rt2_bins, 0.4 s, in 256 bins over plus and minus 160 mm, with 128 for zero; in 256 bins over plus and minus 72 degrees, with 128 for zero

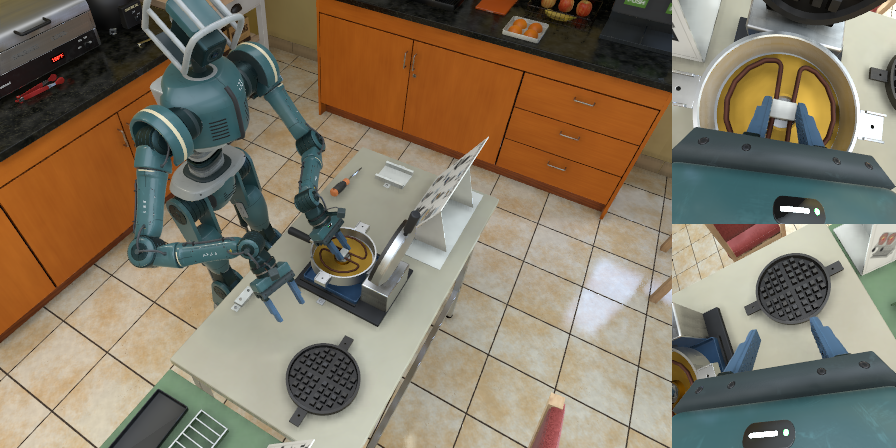R 559 -343 173, 63 -14 -76, -22 -98 0, 70. L 555 -47 110, 62 2 -79, 0 -100 -2, 33. Base. Camera 1060 -941 1358, -35 58 -74, 86 52 1

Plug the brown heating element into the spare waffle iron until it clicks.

0 128 128 128 128 128 128 92 128 128 115 128 128 128 255 128 128 128
